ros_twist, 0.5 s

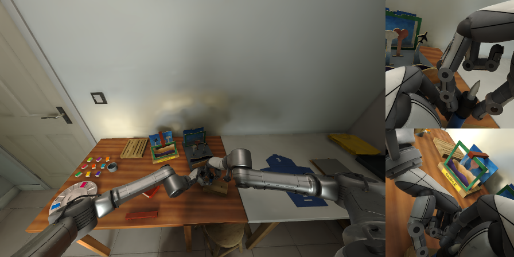R 518 -200 118, -1 0 -100, 81 58 -1, 14, tips 16 36 134, 26 67 135, 7 66 134, -11 47 60. L 521 -192 73, -20 -76 -62, -97 26 0, 3, tips 17 -38 133, 18 -65 134, 7 -48 68, -12 -47 60. Base. Camera 141 -20 727, 79 -16 -59, -19 -98 0

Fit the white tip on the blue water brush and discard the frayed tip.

right_twist: {linear: {x: 0.000, y: 0.003, z: 0.000}, angular: {x: 0.01, y: 0.00, z: -0.57}}
right_gripper: {position: 0.017}
right_thumb: {thumb_x: 0.010, thumb_y: -0.028, thumb_z: 0.008}
right_index: {index_x: 0.005, index_y: 0.021, index_z: 0.007}
right_middle: {middle_x: 0.000, middle_y: 0.009, middle_z: 0.002}
right_ring: {ring_x: 0.000, ring_y: 0.000, ring_z: 0.000}
left_twist: {linear: {x: 0.000, y: 0.001, z: 0.000}, angular: {x: 0.00, y: 0.00, z: 0.00}}
left_gripper: {position: 0.000}
left_thumb: {thumb_x: 0.000, thumb_y: 0.000, thumb_z: 0.000}
left_index: {index_x: 0.000, index_y: 0.000, index_z: 0.000}
left_middle: {middle_x: 0.000, middle_y: 0.000, middle_z: 0.000}
left_ring: {ring_x: 0.000, ring_y: 0.000, ring_z: 0.000}
cmd_vel: {linear: {x: 0.000, y: 0.000}, angular: {z: 0.000}}
